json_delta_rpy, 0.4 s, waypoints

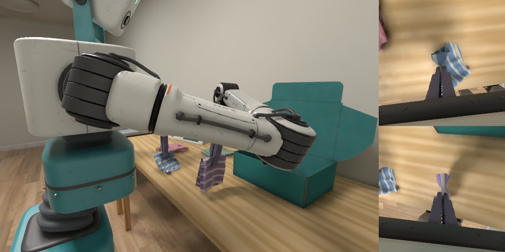R 436 -35 136, 0 24 -97, 3 -97 -24, 3. L 397 305 66, 1 -6 -100, 6 -100 6, 3. Base. Camera 3 -558 405, 52 83 -20, 85 -53 0

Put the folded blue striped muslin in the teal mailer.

{"right": {"position": {"x": 59.9, "y": 2.3, "z": 105.4}, "rotation": {"roll": 6.2, "pitch": -3.6, "yaw": -0.5}, "grip": 0.00}, "left": {"position": {"x": 30.2, "y": -29.2, "z": 90.5}, "rotation": {"roll": -6.3, "pitch": -0.4, "yaw": -2.1}, "grip": 0.05}, "base": {"forward": -0.1, "left": 0.0, "turn_left": 0.0}}
